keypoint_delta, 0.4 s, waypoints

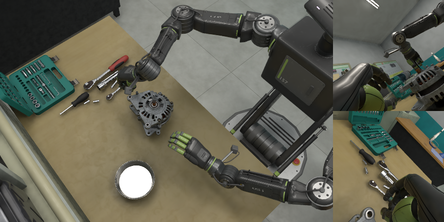R -166 1106 701, -2 100 -1, -83 -1 56, 0, tips 15 36 123, 21 65 125, 4 35 118, -10 43 55, -22 41 51. L 35 1096 463, -72 49 49, 40 87 -28, 29, tips 15 -34 125, 21 -78 125, 4 -78 126, -12 -78 122, -30 -79 109. Camera 1968, -1 88 47, 100 1 0

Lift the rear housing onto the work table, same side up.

R507499496504501497496501500t492495500m500501500r500500500l501501500 L500500500498496502501504499t500500500i500500500m500500500l500501500
